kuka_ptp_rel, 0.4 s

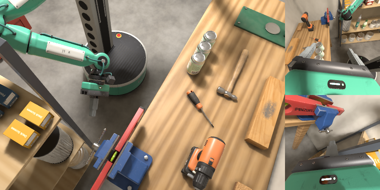R joints 81 99 -116 126 6 -86 -117, 381 -669 115, 34 -83 -44, -37 -54 75, 0. L joints 55 23 -29 117 -89 85 -32, 495 9 366, 0 -85 -53, -95 16 -25, 110. Torso joints 733. Camera 655 -833 937, -16 37 -91, 87 49 5

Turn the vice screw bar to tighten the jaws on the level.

R: PTP_REL {A1 -10.49, A2 -8.37, A3 -6.95, A4 -9.60, A5 -19.34, A6 0.07, A7 -3.59}
R: GRIP(0.2)
L: PTP_REL {A1 0.01, A2 -0.02, A3 -0.02, A4 -0.05, A5 0.00, A6 0.00, A7 -0.03}
